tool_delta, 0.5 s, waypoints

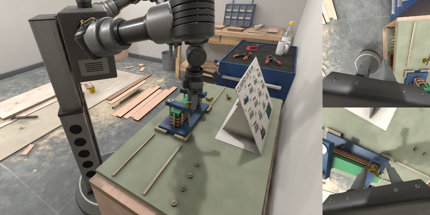R 124 423 691, 0 100 0, 10 0 -100, 54. L 72 385 1233, 0 100 0, 65 0 -76, 32. Base. Camera 600, -1 54 84, 100 2 0

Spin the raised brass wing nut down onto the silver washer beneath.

R520520500501500500499 L499502499500500500500 B500500500
